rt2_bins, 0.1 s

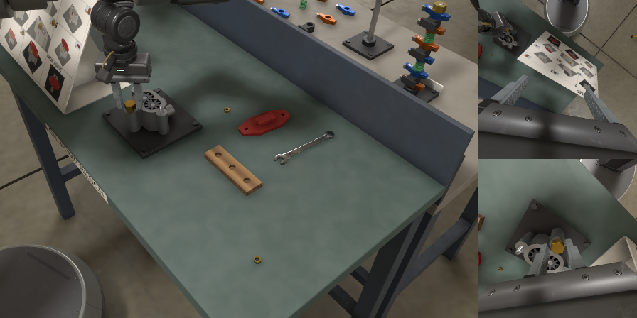R 372 -296 89, 0 0 -100, -50 87 0, 33. L 457 -8 447, 0 0 -100, 0 100 0, 110. Base. Camera -260 -934 803, 61 34 -72, 50 -86 2

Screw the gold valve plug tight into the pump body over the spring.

0 128 128 128 128 128 172 178 128 128 128 128 128 128 0 128 128 128
